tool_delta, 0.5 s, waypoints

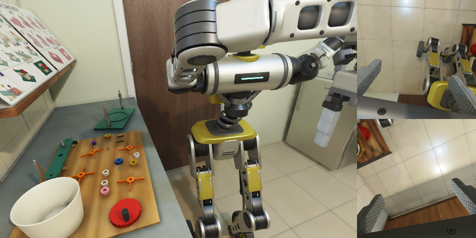R 321 187 290, 0 100 0, 99 0 16, 110. L 522 132 532, 0 100 0, -99 0 -16, 110. Base. Camera 441, -1 44 90, 100 3 0

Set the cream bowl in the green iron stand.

R500499500 L500500500500500500500 B500500421
